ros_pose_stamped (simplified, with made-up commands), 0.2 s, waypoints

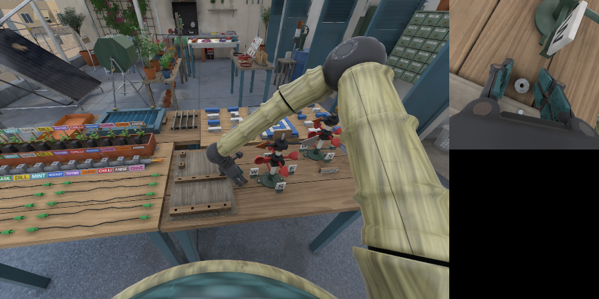R 655 -74 25, 15 -48 -87, -96 -29 0, 50. Base. Camera 134 0 676, 75 0 -66, 1 -100 0
pose: {position: {x: 0.6554, y: -0.0739, z: 0.0250}, orientation: {x: 0.776, y: -0.576, z: 0.208, w: 0.153}}
gripper: {position: 0.0503}
base: {forward: 0.0000, left: 0.0000, turn_left: 0.000}

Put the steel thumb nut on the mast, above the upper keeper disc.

pose: {position: {x: 0.6545, y: -0.0740, z: 0.0258}, orientation: {x: 0.775, y: -0.576, z: 0.209, w: 0.153}}
gripper: {position: 0.0203}
